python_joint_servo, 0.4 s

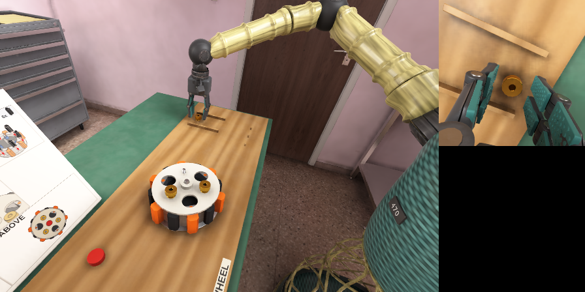R joints 124 45 44 95 113 70 -61, 789 -331 46, 0 0 -100, 99 13 0, 46. Torso joints 511. Camera 518 389 463, 18 -78 -60, -95 -30 10
arm.servo_j([2.165, 0.791, 0.776, 1.661, 1.973, 1.217, -1.072])
arm.gripper.move(0.046)
torso.move(0.511)

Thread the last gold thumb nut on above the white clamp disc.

arm.servo_j([2.159, 0.791, 0.774, 1.663, 1.969, 1.210, -1.070])
